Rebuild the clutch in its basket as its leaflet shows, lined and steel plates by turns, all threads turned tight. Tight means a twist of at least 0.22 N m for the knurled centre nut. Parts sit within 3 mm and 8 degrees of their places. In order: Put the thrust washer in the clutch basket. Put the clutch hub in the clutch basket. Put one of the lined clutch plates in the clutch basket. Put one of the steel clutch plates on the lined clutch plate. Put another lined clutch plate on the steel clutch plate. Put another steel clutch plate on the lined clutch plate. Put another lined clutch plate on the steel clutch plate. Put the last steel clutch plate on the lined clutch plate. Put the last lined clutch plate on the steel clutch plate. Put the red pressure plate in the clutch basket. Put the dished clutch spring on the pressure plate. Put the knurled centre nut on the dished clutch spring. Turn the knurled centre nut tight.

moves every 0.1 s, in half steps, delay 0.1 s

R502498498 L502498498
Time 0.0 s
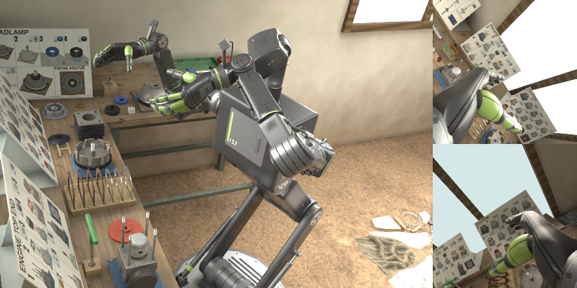C535 R434700638486528405401487511096t515488623i521606624m504606625r487607622l472604602e496759683 L483664546409524535526465590096t515512623i521394624m504394625r487393622l472396602e567668491

R502492498 L502494498
R502480498e500482500 L502480498e498482502
R502462498e500464500 L502464498e498464502
R502450498e498452500 L502450498e498452502
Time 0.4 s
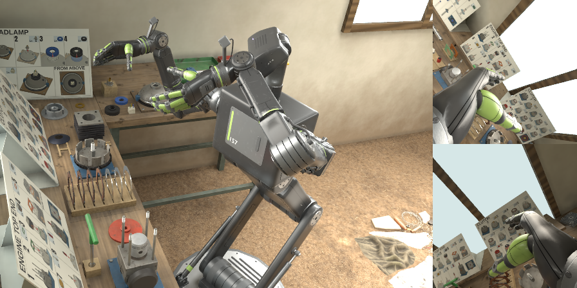C535 R434697638486528405401488511096t515488623i521606624m504606625r487607622l472604602e496758684 L483661546409524535526465590096t515512623i521394624m504394625r487393622l472396602e567667491

R502448498e496452502 L502448496e498452504
R500450498e496454502 L502452498e498456504
R500456498e500458500 L500458498e498458502
R502462498e504462498 L500462498e498460500
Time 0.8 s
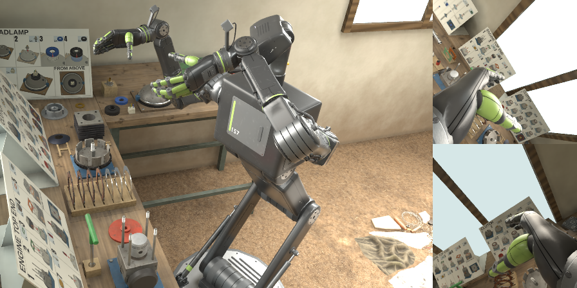C535 R434686638486528405401488511096t515488623i521606624m504606625r487607622l472604602e495747684 L483650546409524535526465590096t515512623i521394624m504394625r487393622l472396602e567657491

R502472498e510470494 L502472498e498464498
R502486498
hold
hold
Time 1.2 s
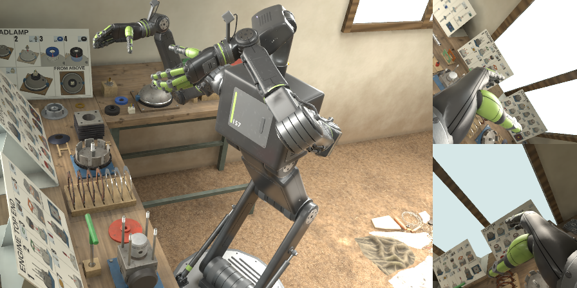C535 R434682638486528405401488511096t515488623i521606624m504606625r487607622l472604602e496741683 L483646546409524535526465590096t515512623i521394624m504394625r487393622l472396602e567650491

hold
hold
R494514492512502510500 L522506474500492498500
R484532482522504518500 L543518443502482494500
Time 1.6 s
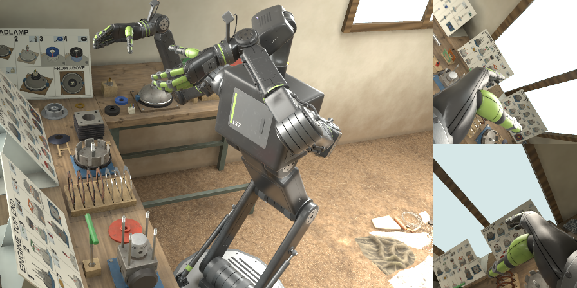C535 R434682638485529405402487511096t515488623i521606624m504606625r487607622l472604602e496741683 L483646546409524535525465590096t515512623i521394624m504394625r487393622l472396602e567650491

R480542478526506522500 L561528419502476490500
R480544478528506524500 L567534409502472488500
R480546480528506524500 L569536405502470488500
R478546482528506522500 L569538405502468488500e580504477
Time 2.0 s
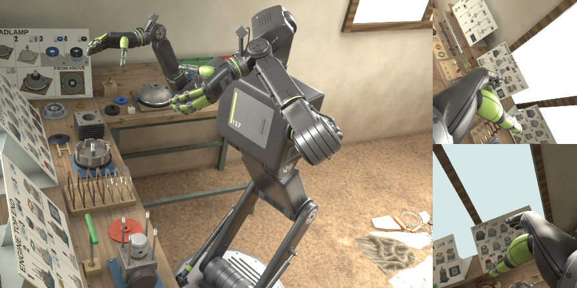C535 R429692634476544414406468511096t515488623i521606624m504606625r487607622l472604602e499745681 L496653528406530518505463593096t515512623i521394624m504394625r487393622l472396602e577653485

R478546482528506522500 L567538407504468488500e584502481
R480546480528506524500 L569536407504470488500e586506487
R480546478528506524500 L567536407502470488500e584510491
R480546478528506522500 L567536407502470488500e574518491
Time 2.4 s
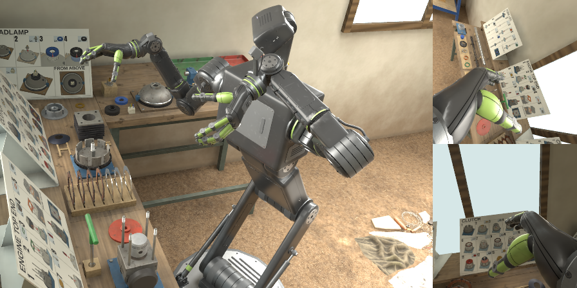C535 R423703630464556425413451506096t515488623i521606624m504606625r487607622l472604602e503749678 L510662507407538497481461590096t515512623i521394624m504394625r487393622l472396602e595655480

R478546480528504522500 L569536405502468488500e566528489
R478548480528504522500 L567536405502468486500e572520497
R478550478528506522500 L567536405502470486500e570522503
R480548478528506524500 L567536405504470488500e560532501
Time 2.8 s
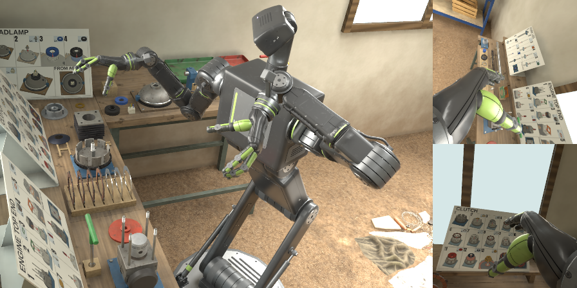C535 R418714626451563440422437497096t515488623i521606624m504606625r487607622l472604602e508753675 L525670486414546477458463583096t515512623i521394624m504394625r487393622l472396602e611659479

R480546480528506524500 L565536407504470490500
R480548480528506522500 L565536407502468488500
R478548478526504522500 L565536407502468488500
R478548480526504522500 L563536407502470488500
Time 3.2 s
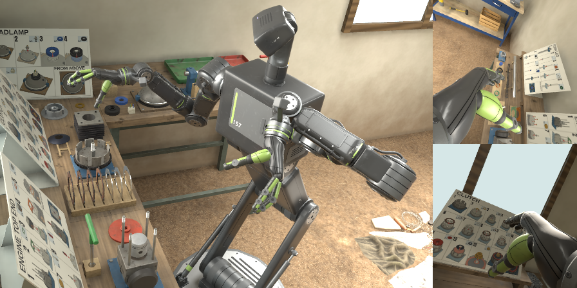C535 R412724623438565455433427486096t515488623i521606624m504606625r487607622l472604602e512757670 L540679465426554460437465570096t515512623i521394624m504394625r487393622l472396602e623667479

R482544482524504520500 L557534415502472490500
R486536486520504518500 L551530425500474490500
R492520492512502510500 L539522441500480492500
L529514458500486494500
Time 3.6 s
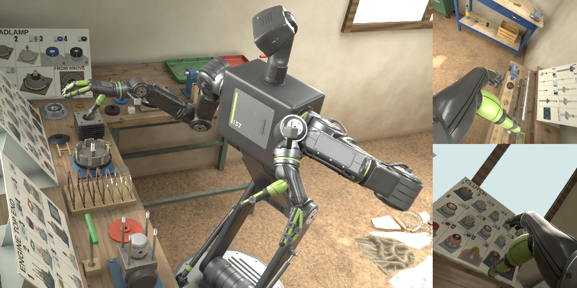C535 R408732619428562468444421475096t515488623i521606624m504606625r487607622l472604602e516760666 L552687447439560448423470556096t515512623i521394624m504394625r487393622l472396602e630674479

L516506480500492498500
hold
L500498502
hold
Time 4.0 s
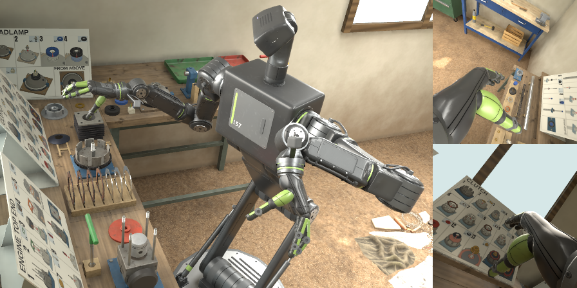C535 R408733619428562468444421475096t515488623i521606624m504606625r487607622l472604602e516760666 L555688443443561445420471552096t515512623i521394624m504394625r487393622l472396602e632676479

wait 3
R500498502 L498496502
hold
L500498500
Le502490504
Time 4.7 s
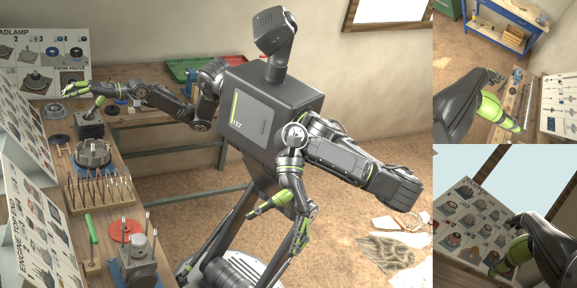C535 R408733620428562468444421475096t515488623i521606624m504606625r487607622l472604602e516760666 L555688443443561445420471552096t515512623i521394624m504394625r487393622l472396602e631676479

hold
B500498496
B499492484
B498483467
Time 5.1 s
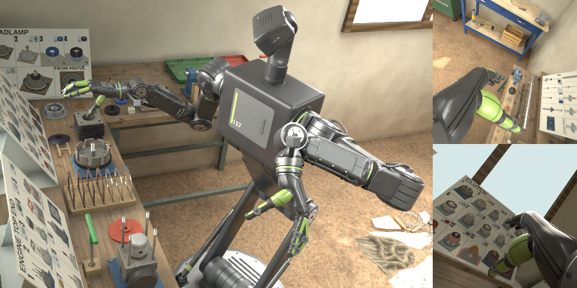C535 R408732621428562469444421475096t515488623i521606624m504606625r487607622l472604602e516760667 L554688443442561446420471553096t515512623i521394624m504394625r487393622l472396602e631674480

B496475452
B495469440
B494465434
B494465432
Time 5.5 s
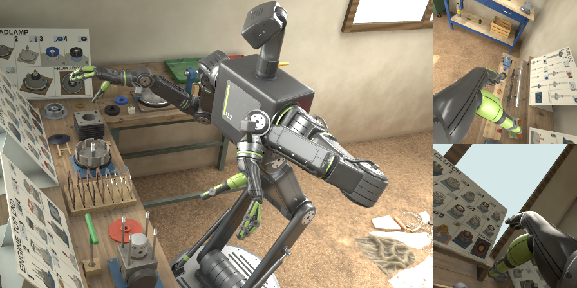C535 R407733655424562480440421484096t515488623i521606624m504606625r487607622l472604602e520760681 L523688457435561455429471564096t515512623i521394624m504394625r487393622l472396602e609674480

B494468437
R505494497 B495472444
B497478458
B498487475
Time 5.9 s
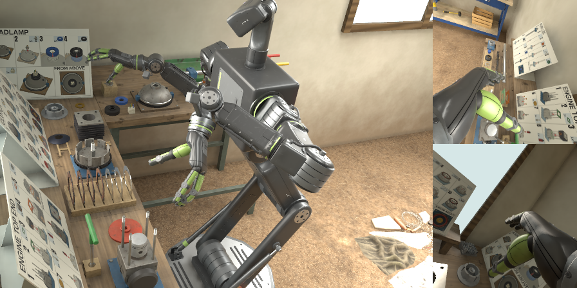C535 R412733695422562494438421495096t515488623i521606624m504606625r487607622l472604602e529760700 L491688479428561467442471576096t515512623i521394624m504394625r487393622l472396602e579674486

B499495491
hold
hold
hold
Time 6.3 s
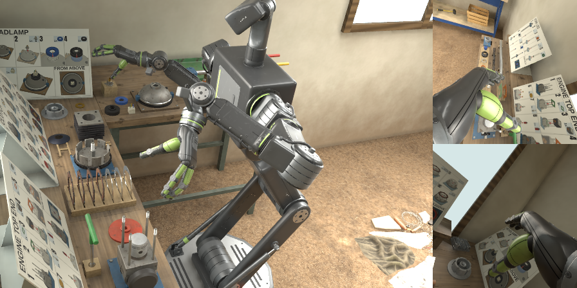C535 R414732700421562496438421497096t515488623i521606624m504606625r487607622l472604602e531760705 L487688482427561470444471577096t515512623i521394624m504394625r487393622l472396602e572675489

hold
hold
hold
hold
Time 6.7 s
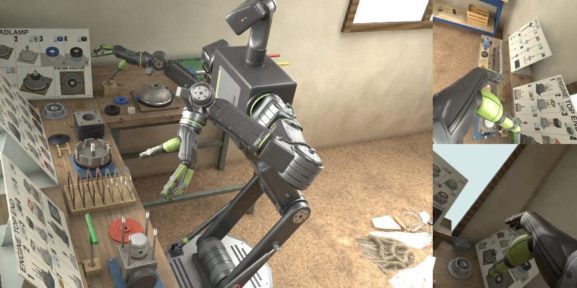C535 R414733700421562496438421497096t515488623i521606624m504606625r487607622l472604602e531760705 L487688482427561470444471578096t515512623i521394624m504394625r487393622l472396602e572674489

hold
hold
Ri499500500m500490500r500497501
Ri497500500m500466493r500476499l501488505
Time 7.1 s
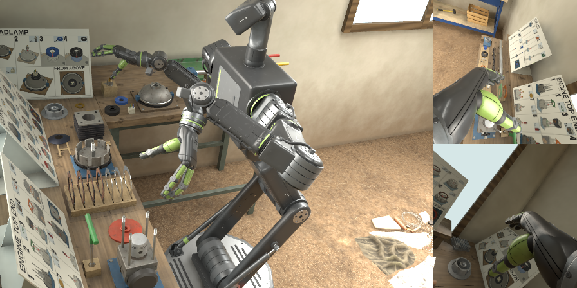C535 R414733700421562496438421497096t515488623i521606624m504606625r487607622l472604602e531760705 L487688482427561470444471578096t515512623i521394624m504394625r487393622l472396602e572674489

Ri495500500m501445471r501442481l505457504
Ri495500500m502450457r502439455l507437481
Rm502472461r502460450l506449455
Rm501491479l502477458
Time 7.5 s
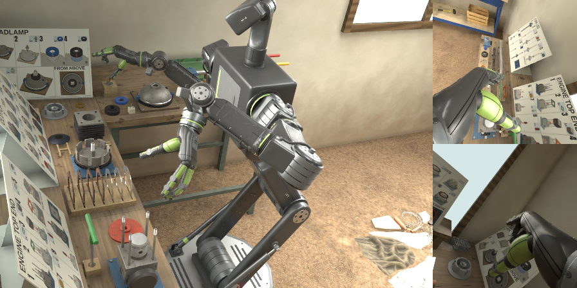C535 R414733700421562496438421497073t515488623i516605624m505548591r489544592l477549598e531760705 L487688482427561470444471578096t515512623i521394624m504394625r487393622l472396602e572674489

Rm501498492r501499488l500497475
Rm500499494l500500494
Rr501501495l501500496
Rm500500497l501501497
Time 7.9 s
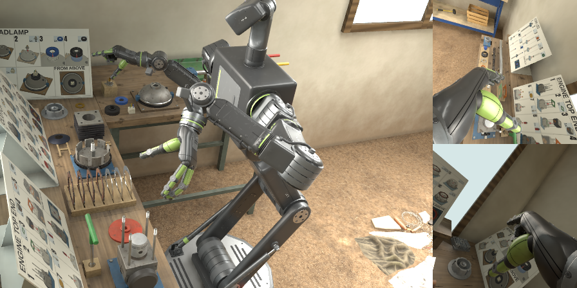C535 R414733700421562496438421497072t515488623i515605624m506543576r490540570l478538562e531760705 L487688482427561470444471578096t515512623i521394624m504394625r487393622l472396602e572674489

Rr500500498l501500498
Rr500500499l500500499
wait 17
R482522509498502486500t500506502i500488502
R464546519499504472500t500512501i500483498
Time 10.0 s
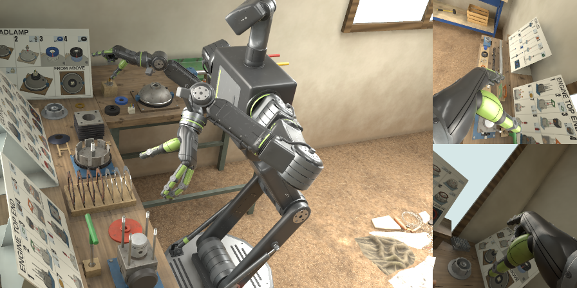C535 R414733700421562496438421497072t515488623i515605624m506543574r490540566l479539560e531760705 L487688482427561470444471578096t515512623i521394624m504394625r487393622l472396602e572674489

R453560523500506463500i500484497
R451562524499506461500t500511499i500487487
R451562524499506461500t500509495i500492489
R452564526499506461500t500511489i500496492
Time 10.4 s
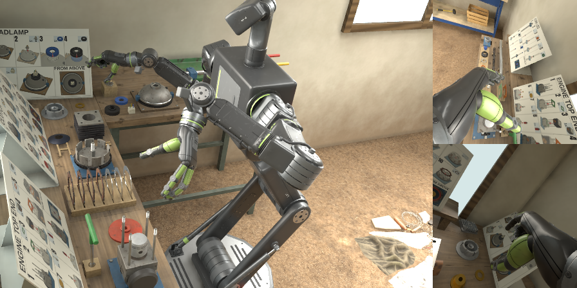C535 R405745704439579498421439500049t515500624i515585620m506543574r490540566l479539560e520758708 L487688482427561470444471578096t515512623i521394624m504394625r487393622l472396602e572674489

R452564526499508461500t501512486i500499497
R452562526500508463500t501512496i501493497m500500499r500500499l500501499
R452562526500506463500t499498501i500498496m499500500r499500500l500501500
R453562523500506463500t499500495m500500501
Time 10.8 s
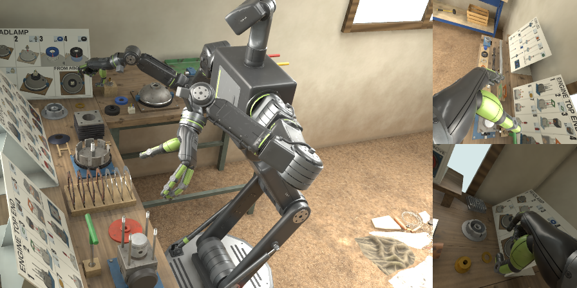C535 R395760710464593500407464504031t516515612i515579611m506543574r490540566l479539559e505753712 L487688482427561470444471578096t515512623i521394624m504394625r487393622l472396602e572674489

R454562525500506463500t499505496i500497500m500500499r500500499l501500500
R454562525498506464500t500500495i500501500m501500500r501500500
R467560520499506472500t500502501i501496499m500500499
R479558513501504480500t500506499i501492496m500500497r500500498l500500498
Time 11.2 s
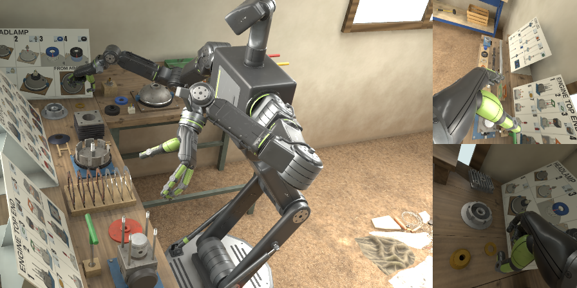C535 R385775714491600500401491508027t515518610i516576609m506543574r490540565l479539559e488745712 L487688482427561470444471578096t515512623i521394624m504394625r487393622l472396602e572674489

R491554506501502491500t500499500i500501500m500500501r499500500l500500501
R499544503t500497497i499505501
R502526499m500500502
Rr500500501
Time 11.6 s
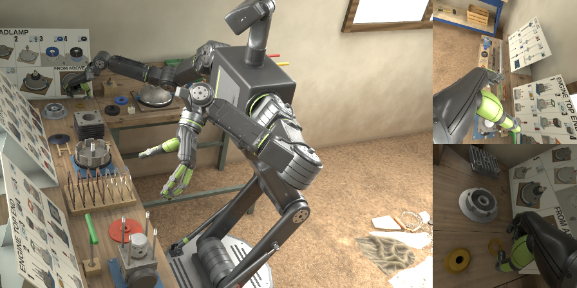C535 R382787716501600500400501510027t515517610i516575608m506543574r490540565l479539559e481744709 L487688482427561470444471578096t515512623i521394624m504394625r487393622l472396602e572674489

hold
hold
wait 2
R504496498
hold
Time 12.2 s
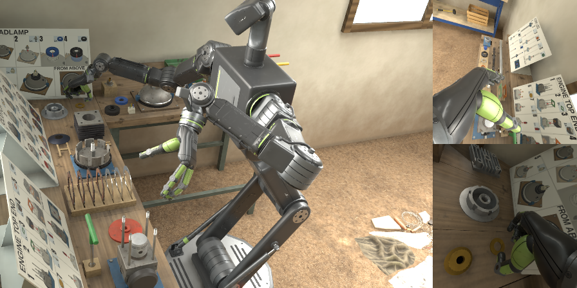C535 R382788716500600500400500510031t515515608i516578608m506543574r490540566l479539560e482744709 L487688482427561470444471578096t515512623i521394624m504394625r487393622l472396602e572674489

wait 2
R503498501
R504502500
R507504501
R509506501
